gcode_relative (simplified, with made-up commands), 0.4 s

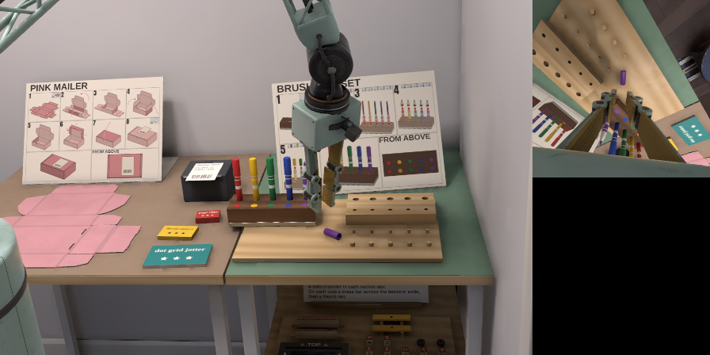R 655 -504 882, 23 11 -97, -67 74 -7, 26. Base. Camera -761 -641 1519, 91 16 -38, 14 -99 -9

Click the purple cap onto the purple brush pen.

G91 G1 X-5.8 Y-10.7 Z-12.0 A-5.2 B9.6 C2.7 S26.4
